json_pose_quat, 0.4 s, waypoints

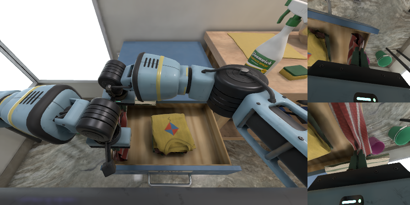R 509 133 141, 15 9 -99, -1 100 9, 4. L 342 132 144, 4 9 -99, -1 100 9, 3. Base. Head 0 52. Camera 206 0 572, 62 0 -79, 0 -100 0
{"right": {"position": [0.509, 0.133, 0.141], "rotation": [0.073, -0.001, 0.996, 0.045], "gripper": 0.004}, "left": {"position": [0.342, 0.132, 0.144], "rotation": [0.019, -0.005, 0.999, 0.046], "gripper": 0.003}, "base": [0.000, 0.000, 0.000], "head": [0.000, 0.906]}

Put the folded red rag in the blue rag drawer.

{"right": {"position": [0.509, 0.121, 0.082], "rotation": [0.073, -0.002, 0.996, 0.045], "gripper": 0.003}, "left": {"position": [0.342, 0.120, 0.084], "gripper": 0.004}}
